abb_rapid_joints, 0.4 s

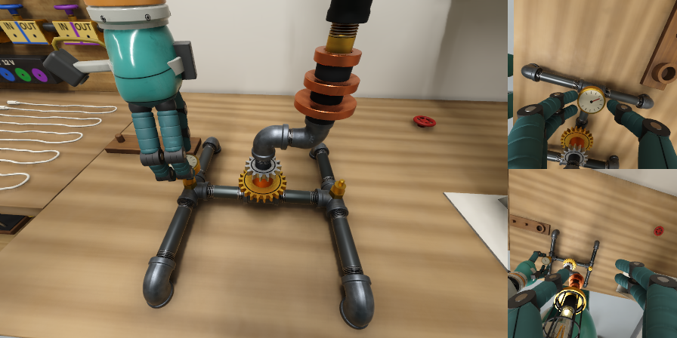R joints 110 64 -78 87 -69 100 -40, 477 -219 373, 0 0 -100, -5 -100 0, 66, tips 0 -42 146, 12 41 147, -12 41 147. L joints 101 34 -99 98 96 -64 -107, 410 17 99, 0 0 -100, 99 -14 0, 41, tips 0 30 145, 12 -29 147, -12 -29 147. Torso joints 488. Base. Head -16 44. Camera 187 -23 270, 69 -20 -69, -28 -96 0
T_ROB_R: MoveAbsJ [109.7,64.4,-78.2,87.1,-68.8,99.8,-39.5], vmax, fine, tool0;
T_ROB_R: g_MoveTo 65.7;
T_ROB_R: Set_thumb [0.0,-42.1,145.7];
T_ROB_R: Set_index [11.5,40.9,146.6];
T_ROB_R: Set_middle [-11.5,40.6,146.7];
T_ROB_L: MoveAbsJ [100.8,33.8,-99.4,97.6,95.9,-64.3,-106.5], vmax, fine, tool0;
T_ROB_L: g_MoveTo 41.3;
T_ROB_L: Set_thumb [0.0,29.6,145.2];
T_ROB_L: Set_index [11.5,-28.7,146.6];
T_ROB_L: Set_middle [-11.5,-28.9,146.7];
Set_torso [488.2];
Set_base [0.0,0.0,0.0];
Set_head [-16.1,43.9];

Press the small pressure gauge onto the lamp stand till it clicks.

T_ROB_R: g_MoveTo 66.0;
T_ROB_R: Set_thumb [0.0,-42.3,145.7];
T_ROB_R: Set_index [11.5,41.3,146.6];
T_ROB_R: Set_middle [-11.5,41.3,146.7];
T_ROB_L: MoveAbsJ [101.4,34.2,-98.8,97.8,96.6,-65.1,-106.8], vmax, fine, tool0;
T_ROB_L: Set_thumb [0.0,28.4,145.2];
T_ROB_L: Set_index [11.5,-27.6,146.6];
T_ROB_L: Set_middle [-11.5,-27.7,146.7];
Set_base [0.0,0.1,0.0];
Set_head [-16.0,43.9];
